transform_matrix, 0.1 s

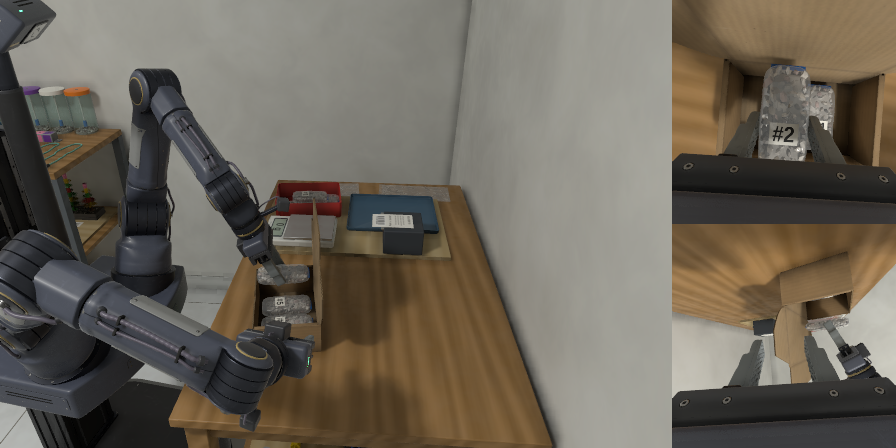R 582 -176 171, 2 87 -49, -100 4 2, 45. L 468 81 120, 40 14 -91, 32 -95 -1, 52. Base. Camera 791 -772 741, -19 85 -48, 98 22 0
right matrix: -0.032 -0.999 0.023 0.582 -0.488 0.036 0.872 -0.176 -0.872 0.017 -0.489 0.171; gripper: 0.045
left matrix: 0.860 0.322 0.395 0.468 0.289 -0.947 0.143 0.081 0.420 -0.009 -0.907 0.120; gripper: 0.052
base: 0.000 0.000 0.000

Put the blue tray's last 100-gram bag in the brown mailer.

right matrix: -0.033 -0.999 0.022 0.582 -0.489 0.035 0.872 -0.177 -0.872 0.018 -0.489 0.171
left matrix: 0.859 0.321 0.399 0.479 0.290 -0.947 0.138 0.058 0.422 -0.003 -0.906 0.111; gripper: 0.048
